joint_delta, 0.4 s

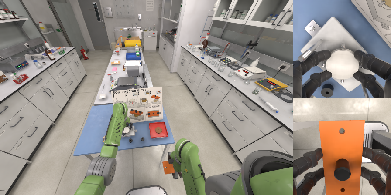R joints -2 -56 46 125 115 154 -63, 239 -192 75, 0 0 -100, -100 0 0, 53, tips 19 -34 146, 18 35 146, -18 35 146, -18 -34 146. L joints -12 1 49 55 131 133 -83, 529 104 39, 0 0 -100, 70 -71 0, 35, tips 19 25 146, 18 -25 146, -18 -24 146, -18 27 146. Torso joints 759. Base. Camera 114 -11 762, 73 -9 -68, -12 -99 0

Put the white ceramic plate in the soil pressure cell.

R500500502499499501499485t500531490i499455481m499454480r499545480 L500502489502509486509485t499484495i502523492m503524491r502475492 B500500500
